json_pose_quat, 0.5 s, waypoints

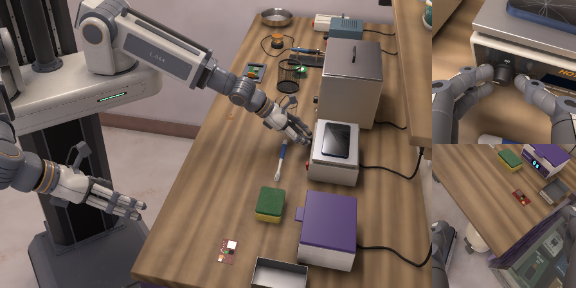R 566 -10 203, 7 77 -64, 96 12 24, 126, tips 0 -75 146, 12 74 147, -12 74 147. L 438 600 32, 48 63 -61, 84 -54 9, 24, tips 0 21 146, 12 -20 146, -12 -20 147. Camera 1246 -174 852, -69 39 -61, 51 86 -1
{"right": {"position": [0.566, -0.010, 0.203], "rotation": [0.235, -0.562, -0.709, -0.356], "gripper": 0.126, "thumb": [0.000, -0.075, 0.146], "index": [0.012, 0.074, 0.147], "middle": [-0.012, 0.074, 0.147]}, "left": {"position": [0.438, 0.600, 0.032], "rotation": [0.173, -0.779, -0.446, -0.406], "gripper": 0.024, "thumb": [0.000, 0.021, 0.146], "index": [0.012, -0.020, 0.146], "middle": [-0.012, -0.020, 0.147]}}

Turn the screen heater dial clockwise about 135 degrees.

{"left": {"position": [0.438, 0.602, 0.031], "rotation": [0.144, -0.764, -0.459, -0.430], "gripper": 0.026, "index": [0.012, -0.020, 0.147]}}
